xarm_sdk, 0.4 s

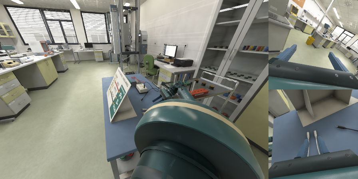R 226 -624 81, 63 43 -64, 56 -83 0, 32. L 323 462 241, 99 11 -7, 13 -94 31, 110. Base. Head -59 29. Camera 76 -78 494, 45 -75 -49, -86 -52 0
right.set_servo_cartesian([225.6, -623.9, 80.6, 179.8, -50.0, 34.4])
right.set_gripper_position(248)
left.set_servo_cartesian([323.3, 461.7, 240.7, 102.5, -71.4, 84.7])
left.set_gripper_position(850)
base.move(0.0, 0.0, 0.0)
head.move(-58.9, 29.0)

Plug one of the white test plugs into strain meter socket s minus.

right.set_servo_cartesian([233.2, -630.3, 65.2, 179.7, -50.1, 34.2])
left.set_servo_cartesian([323.3, 461.9, 240.5, 102.6, -71.4, 84.7])
base.move(-0.1, 0.0, 0.0)
